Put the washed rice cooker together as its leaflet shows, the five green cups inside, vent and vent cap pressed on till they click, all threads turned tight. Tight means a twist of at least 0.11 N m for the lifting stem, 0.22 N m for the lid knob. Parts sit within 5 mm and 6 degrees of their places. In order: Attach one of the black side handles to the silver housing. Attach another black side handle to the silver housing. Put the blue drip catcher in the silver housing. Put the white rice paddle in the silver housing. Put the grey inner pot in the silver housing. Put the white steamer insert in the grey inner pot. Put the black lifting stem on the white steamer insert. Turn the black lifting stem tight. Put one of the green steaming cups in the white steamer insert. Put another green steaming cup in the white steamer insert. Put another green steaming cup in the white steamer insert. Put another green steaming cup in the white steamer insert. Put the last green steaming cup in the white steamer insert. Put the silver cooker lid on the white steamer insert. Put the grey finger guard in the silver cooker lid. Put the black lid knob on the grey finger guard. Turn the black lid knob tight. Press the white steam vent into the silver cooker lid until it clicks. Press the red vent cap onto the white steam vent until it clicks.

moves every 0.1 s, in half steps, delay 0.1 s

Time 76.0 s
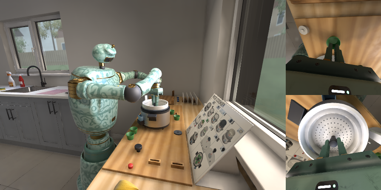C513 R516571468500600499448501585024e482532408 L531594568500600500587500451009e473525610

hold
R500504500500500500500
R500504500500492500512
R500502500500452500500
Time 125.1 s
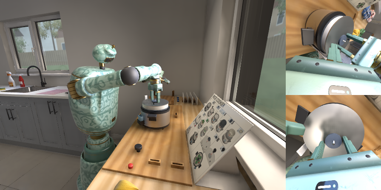C513 R517564469501600499553499415060e480510406 L521557488484571431484429431000e496534590

hold
hold
hold
R497468500
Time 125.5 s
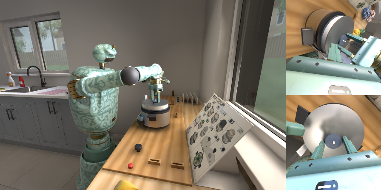C513 R517564469501600500553499415060e480510406 L521557488484571431484429431000e496534590

R495440493500498500500
R484434467500488500500
R473450435500476500500
R466490410500466500500 L499500499
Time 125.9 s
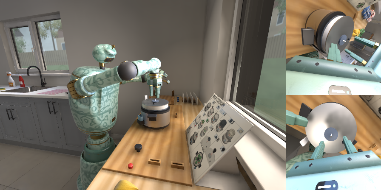C513 R514552462501600500560499420060e476502400 L521557489484570431484429431000e496534590

R461530397499460501494
R459556393499458501500
R458562392499458501500
R458564392499458501500
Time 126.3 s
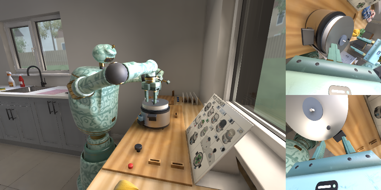C513 R505561440501600500581499441054e466507379 L521557488484570431484429431000e496534590

R458564392499456501500
R458562394499456501500
R458562394499458501500
R458562394499458501500
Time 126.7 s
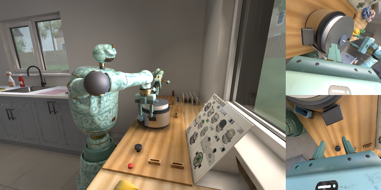C513 R498573420500600500594500467054e455512365 L521557488484570431484429431000e496534590

R460562396499458501500
R461562400499460501500
R466562412497466500500
R479554446499480499500
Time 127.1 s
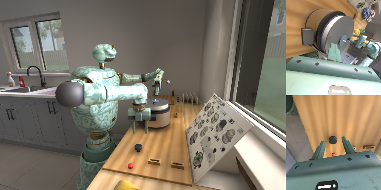C513 R489587398499600500600501496054e437519353 L521557488484571431484429431000e496534590

R492542479500492500500
R498526496
R500512500
hold
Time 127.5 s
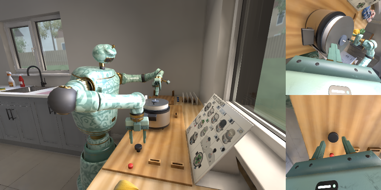C513 R487595393499600500600501503054e431523351 L521557488484571431484429431000e496534590

hold
hold
R499506501
R499514501
R499526501
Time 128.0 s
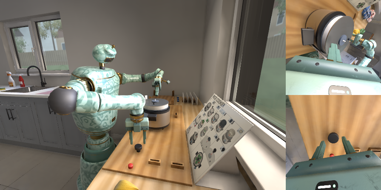C513 R487596393499600500600501503054e432523351 L521557488484571431484429431000e496534590

R500534503499498499500
R499530501
R499520501
hold
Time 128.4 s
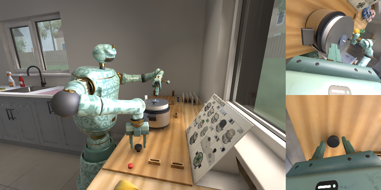C513 R487603394500600500600500504054e433526351 L521557488484571431484429431000e496534590

R500502500
hold
R497500500500500500472
R497498500
hold
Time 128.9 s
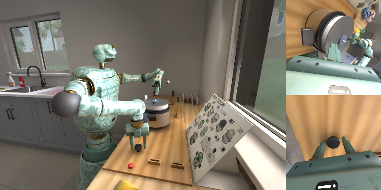C513 R487604394500600500600500504049e433526351 L521557488484571431484429431000e496534590

hold
hold
hold
R507464519500488500500
R516430542500474500500
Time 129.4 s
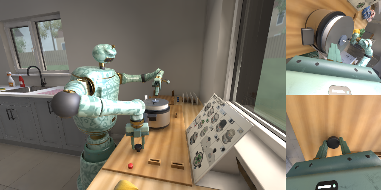C513 R487601395500600500600500507038e434525351 L521557488484571431484429431000e496534590

R526416567499458501500
R531418582499448501500
R533418589500444500500
R533418589500444500500
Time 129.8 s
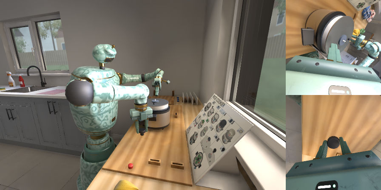C513 R494583411500600499591501541038e447516358 L521557488484571431484429431000e496534590

R531418588500442500500
R533418589501442501500
R533418589501444501500
R533418589500444500500
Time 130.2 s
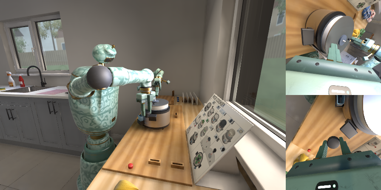C513 R501568427499600499569501572038e457507368 L521557488484571431484429431000e496534590

R533422592501442499500
R533430595501442499500
R536444600500444500500
R538458604500444500500
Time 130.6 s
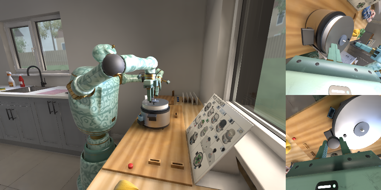C513 R508552447500600499533501594038e467496386 L521557488484571431484429431000e496534590

R538474602501448499500
R534488590503454497500
R521510557501472499500
R508528521501488499500
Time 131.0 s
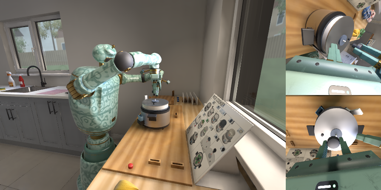C513 R516548468500600499497501600038e475493410 L521557489484571431484429431000e496534590

R503524500
R500512497
hold
hold
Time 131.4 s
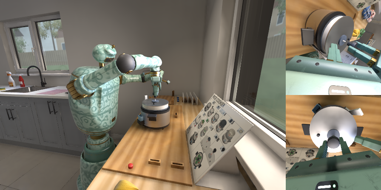C513 R517552468500600500495500600038e476495409 L521557488484571431484429431000e496534590

hold
hold
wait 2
R497502500499500499500
R496506499
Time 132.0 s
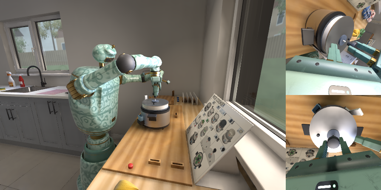C513 R517552468500600499496501600038e476495409 L521557488484571431484429431000e496534590

R497508500499500499500
R497512500
R500512500
R501512499
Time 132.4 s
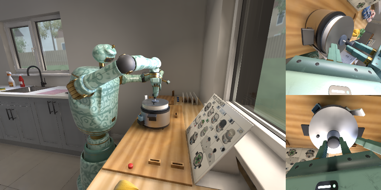C513 R516554468501600499496502600038e476496409 L521557488484571431484429431000e496534590

R500510500
R497508500
R497504500
hold
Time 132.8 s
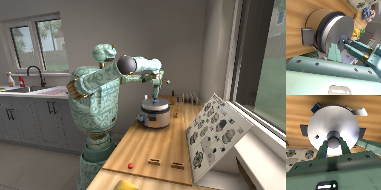C513 R516556468501600499495502600038e477497409 L521557488484571431484429431000e496534590

hold
R500500500 L497504494
R500502500 L495508487
R499504501 L495514479500502500500
R497504500500508500500 L496518478
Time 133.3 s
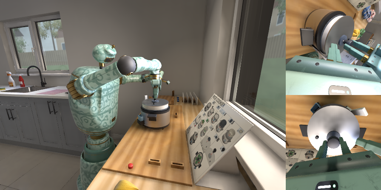C513 R517557468501600499496501600038e477498409 L521558487484570431484429431000e497534589

R499502499500548500500 L496516486
R500502500497588500500 L497512494
R500502500497608500500 L499510499
R500502500500612500500 L499508499
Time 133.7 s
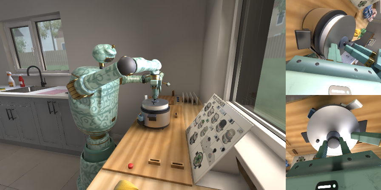C513 R517557469501600499538501592038e477499408 L520561484484570431483429432000e498536587

R500502500499612501500 L499510499
R500502500499612501500 L499512499
R500502500500612500500 L499512499501500501500
R500502500500612500500
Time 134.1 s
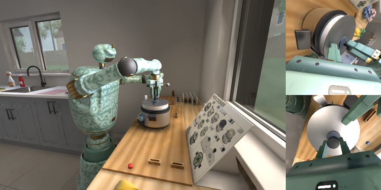C513 R517557469500600498594500533038e478500409 L520561484484570430483428432000e498536587

R500502500500612500500
R500500500500614500500e506516500
R500500500500612500500
R499500499500612500500
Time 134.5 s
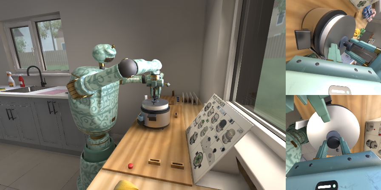C513 R517557469499600498588499452038e479502409 L520561484484570430484428432000e498537587

R499500499501614499500
R499500499501614499500
R499500499500612500500
R499500499501612501500
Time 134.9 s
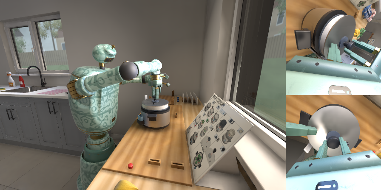C513 R517557469500600499533499406038e479504408 L520561484484570430484428432000e498537587

R499500499501612501500e504524493
R499502499500612500500
R499500499501612499500
R499502499501612499500
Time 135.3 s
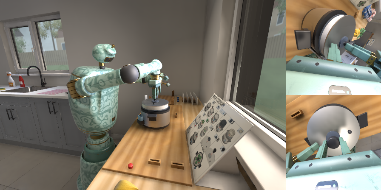C513 R517557468500600499443499418038e480509407 L520561484484570430484428432000e498536587

R499500499501612499500
R499500499501612499500
R499500499501612499500
R499500499501612499500
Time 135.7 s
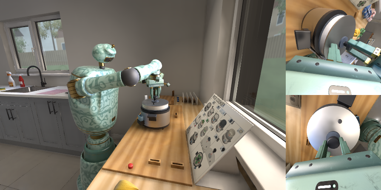C513 R517557468500600499403499477038e481512407 L520561484483570430484428432000e498536587

R497500500501614499500e506530500
R499500501500614497500
R500500500500612497500
R500500500500604497500
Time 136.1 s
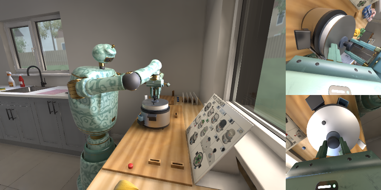C513 R516557469500600499418500557038e482517407 L520561484483570430484428432000e498536587

R500500500500566497500
R500500500499524499500
R500500500499504499500
hold
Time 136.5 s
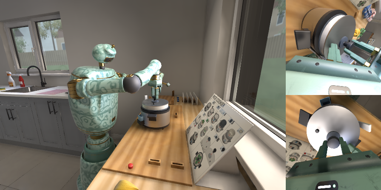C513 R516557469501600499455501589038e482520408 L520561484483570430484428432000e498536587

hold
R500500500497452500512
R500498500497404500500
R501498501497384500500
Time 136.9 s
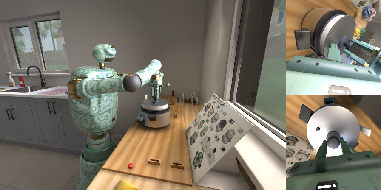C513 R516557469500600499436501577050e482519408 L520561484484570430484428432000e498536587

R503498500499382501500
R501498499499382501500
R501498499500384500500
R500498500500384500500
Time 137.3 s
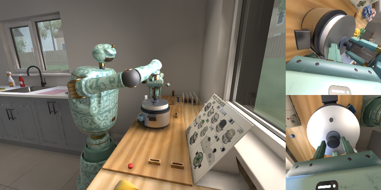C513 R517557469500600499401500489050e481512407 L520561484484570430484428432000e498536587

R500500500500384500500e497486500
R500500500500384500500
R501500499500384500500
R500500500500382500500
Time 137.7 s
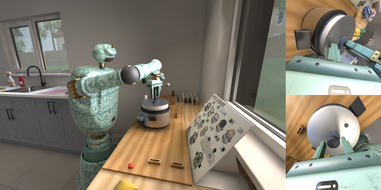C513 R516557469500600499435499424050e480509407 L520561484484570430484428432000e498536587

R500500500500384500500
R500498500500384500500
R501500499500384500500
R501500501500382500500
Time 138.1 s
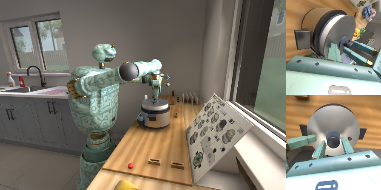C513 R516557468500600499516499401050e479505407 L520561484484570430484428432000e498536587

R500500500500384500500
R500498500500384500500
R501500499499384501500
R500500500499384501500e499498501
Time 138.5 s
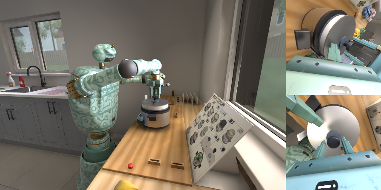C513 R517557468500600499586499449050e478502408 L520561484484570430484428432000e498536587

R500500500500384500500
R501500499500384500500
R501500499500382500500
R500498500499382501500
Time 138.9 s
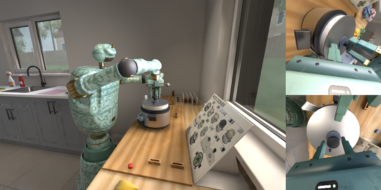C513 R517557468501600499590500543050e478500408 L520561484484570430484428432000e498536587

R500500500499400501476
R501500501500480500500
R500502500500566500500
R500502500500610500500
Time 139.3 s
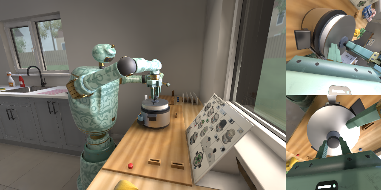C513 R516557468500600498575501566038e477499409 L520561484484570430484428432000e498536587

R500504500501618499500
R500504500501618499500
R500504500501618499500
R500504500501618499500e505518494
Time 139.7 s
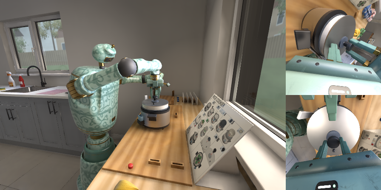C513 R516557468500600498599500486038e478500408 L520561484484570430484428432000e498536587

R500504500501616499500
R500504500501616499500
R500504500500616497500
R500504500499618499500
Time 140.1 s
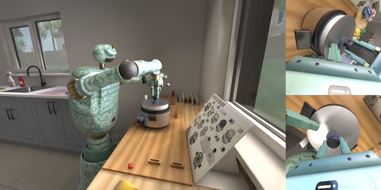C513 R517557468500600499553499416038e479503408 L520561484484570430484428432000e498537587

R500504500500618500500e506522497
R500504500500616500500
R500504500500616500500
R500504500500618500500
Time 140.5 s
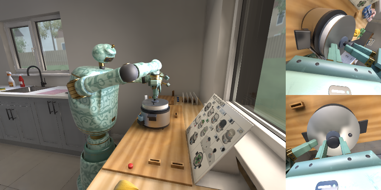C513 R516557468500600499470499405038e480506407 L520561484484570430484428432000e498536587

R500504500500618500500
R500504500500618500500
R500504500500616500500e506528500
R500504500500616500500
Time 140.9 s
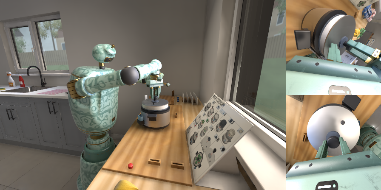C513 R516557468500600499408500462038e481510407 L520561484484570430484428432000e498536587

R501504501500616500500
R501504501501618499500
R500504500501616499500
R501504501501616499500
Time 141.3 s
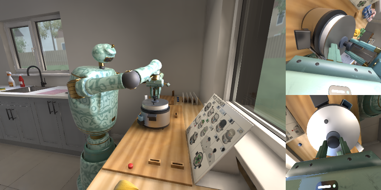C513 R516557469500600499411501546038e482515408 L520561484484570430484428432000e498536587

R501504501501610499500
R501504501501570499500
hold
R501504501500504500500
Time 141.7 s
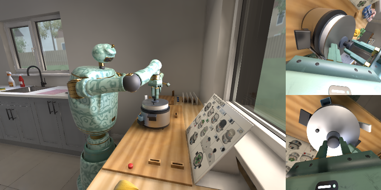C513 R516557469500600499455501589038e482519408 L520561484484570430484428432000e498536587

hold
hold
R501502501500450500512
R501502501500402500500
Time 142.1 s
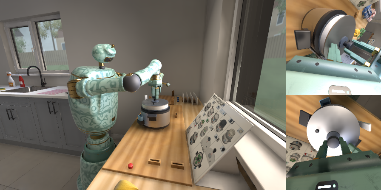C513 R516557469500600499444501583047e482518408 L520561484484570430484428432000e498536587

R501500499500382500500e499482499
R501496499500382500500
R501498499500384500500
R500498500500384500500
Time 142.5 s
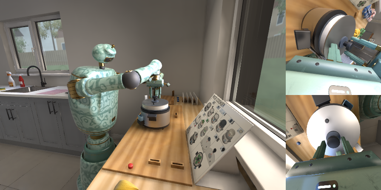C513 R517557469500600499402500522050e482515408 L520561484484570430484428432000e498536587

R500500500500384500500
R500500500500384500500
R500500500500384500500
R500500500500384500500
